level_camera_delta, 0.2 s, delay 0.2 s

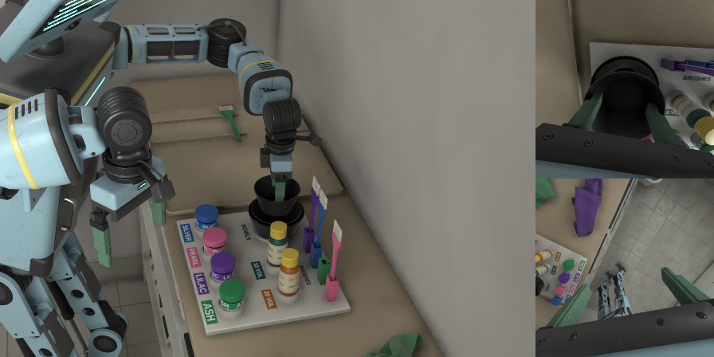R -172 752 893, 0 100 0, -55 0 -83, 110. L 70 1066 1449, 1 100 0, 8 0 -100, 68. Base. Camera 1194, 3 58 81, 100 -4 0

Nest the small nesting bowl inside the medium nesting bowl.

R500500500 L501530500500500500503 B500500500
